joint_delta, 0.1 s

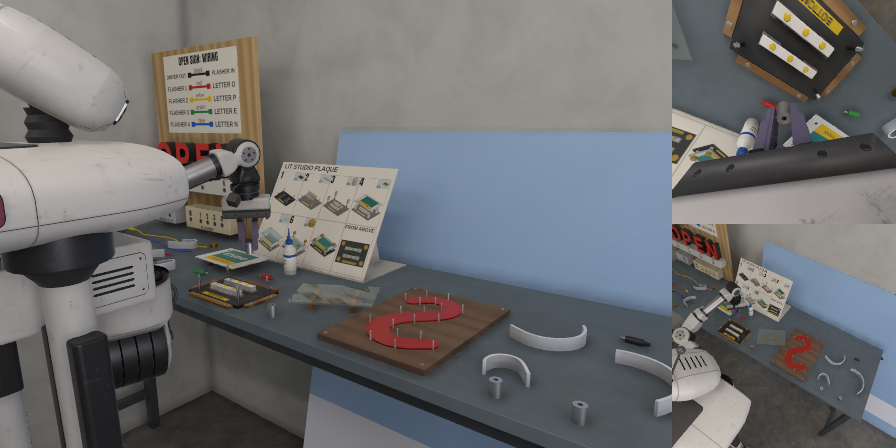R joints -77 107 71 89 76 106 119, 692 269 99, 6 5 -100, -71 70 -1, 18. Torso joints 419. Base. Camera -92 -704 406, 73 65 -21, 66 -75 -2

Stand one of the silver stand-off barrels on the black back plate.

R455500496513511494470482 B500500500
